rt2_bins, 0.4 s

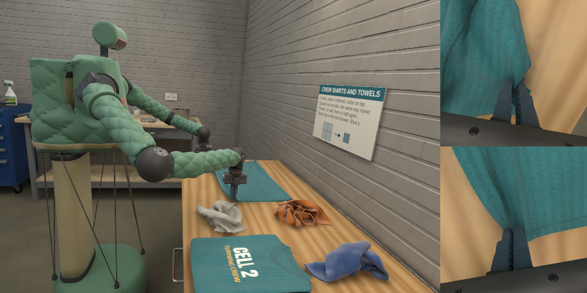R 728 -307 827, 0 1 -100, 100 -1 0, 3. L 615 183 836, 0 0 -100, -100 0 0, 7. Base. Camera 444 -1503 1387, 16 96 -24, 99 -15 7

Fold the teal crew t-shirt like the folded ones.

0 134 127 137 128 135 128 255 133 130 152 128 134 128 237 128 128 128
